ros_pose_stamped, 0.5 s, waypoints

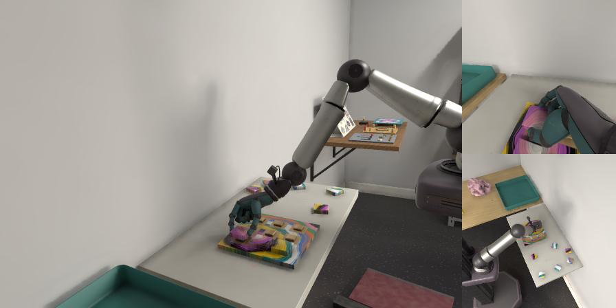R 532 443 48, -15 65 -74, 97 23 0, 28, tips 15 18 124, 15 77 125, 6 45 63, -10 43 56, -22 41 51. Camera -71 1071 524, 68 -68 -26, -72 -69 -6
pose: {position: {x: 0.5316, y: 0.4430, z: 0.0482}, orientation: {x: -0.581, y: -0.730, z: -0.223, w: 0.283}}
gripper: {position: 0.0284}
thumb: {thumb_x: 0.0153, thumb_y: 0.0175, thumb_z: 0.1241}
index: {index_x: 0.0148, index_y: 0.0772, index_z: 0.1252}
middle: {middle_x: 0.0061, middle_y: 0.0447, middle_z: 0.0627}
ring: {ring_x: -0.0101, ring_y: 0.0433, ring_z: 0.0556}
little: {little_x: -0.0217, little_y: 0.0415, little_z: 0.0510}

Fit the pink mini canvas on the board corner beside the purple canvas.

pose: {position: {x: 0.5307, y: 0.4424, z: 0.0333}, orientation: {x: -0.581, y: -0.730, z: -0.223, w: 0.283}}
gripper: {position: 0.0134}
thumb: {thumb_x: 0.0162, thumb_y: 0.0323, thumb_z: 0.1214}
index: {index_x: 0.0163, index_y: 0.0627, index_z: 0.1231}
ring: {ring_x: -0.0102, ring_y: 0.0436, ring_z: 0.0553}
little: {little_x: -0.0213, little_y: 0.0415, little_z: 0.0510}
